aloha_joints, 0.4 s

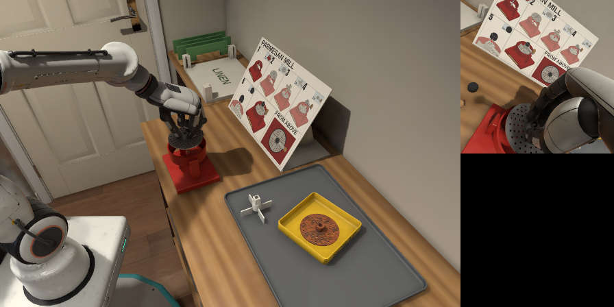R joints -59 -16 127 -44 48 44, 348 366 162, -2 3 -100, 93 36 -1, 10, tips 21 51 176, 34 82 178, 9 83 178, -15 61 80, -31 59 72. Torso joints 395. Camera 528 -448 786, -4 75 -66, 100 2 -4
[-1.026, -0.271, 2.216, -0.768, 0.846, 0.775, 0.08, 0.021, 0.051, 0.176, 0.034, 0.082, 0.178, 0.009, 0.083, 0.178, -0.015, 0.061, 0.080, -0.031, 0.059, 0.072, 0.395]

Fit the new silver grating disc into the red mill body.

[-1.025, -0.239, 2.271, -0.799, 0.760, 0.872, 0.00, 0.023, 0.063, 0.173, 0.032, 0.075, 0.176, 0.009, 0.077, 0.176, -0.015, 0.061, 0.079, -0.030, 0.059, 0.073, 0.395]
